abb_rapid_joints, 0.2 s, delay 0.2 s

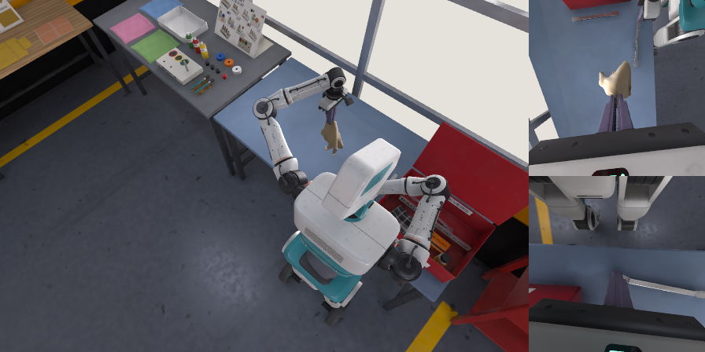R joints 98 -10 -120 108 -93 58 -55, 255 67 16, 1 1 -100, 14 99 1, 0. L joints 131 61 -108 98 112 -105 -55, 421 345 341, 1 -1 -100, -100 3 -1, 5. Torso joints 400. Base. Camera -379 -138 1489, 30 39 -87, 69 -72 -8
T_ROB_R: MoveAbsJ [97.6,-10.1,-120.1,108.3,-93.2,57.7,-54.7], vmax, fine, tool0;
T_ROB_R: g_MoveTo 0.0;
T_ROB_L: MoveAbsJ [131.4,61.2,-107.8,98.0,112.0,-105.3,-54.9], vmax, fine, tool0;
T_ROB_L: g_MoveTo 4.9;
Set_torso [400.1];
Set_base [0.0,0.0,0.0];

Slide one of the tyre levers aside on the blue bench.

T_ROB_R: MoveAbsJ [96.8,-10.4,-120.2,109.3,-94.2,58.2,-54.0], vmax, fine, tool0;
T_ROB_L: MoveAbsJ [131.6,60.9,-107.6,97.5,112.2,-105.7,-55.0], vmax, fine, tool0;
T_ROB_L: g_MoveTo 0.0;
Set_torso [396.9];
Set_base [-0.1,0.0,0.0];
